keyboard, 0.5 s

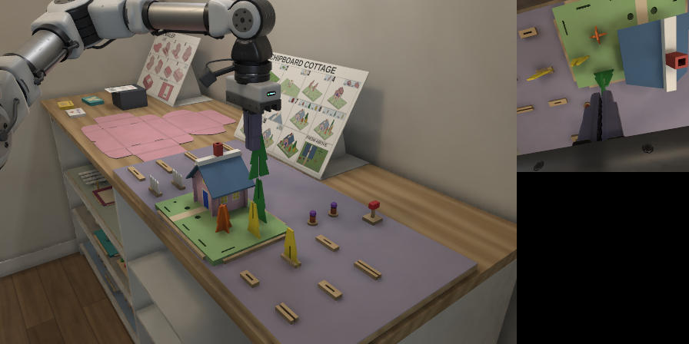R -13 283 752, 0 100 0, -58 0 81, 2. Base. Camera 481, 0 42 91, 100 1 0

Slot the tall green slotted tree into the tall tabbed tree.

> f7 s1 x2
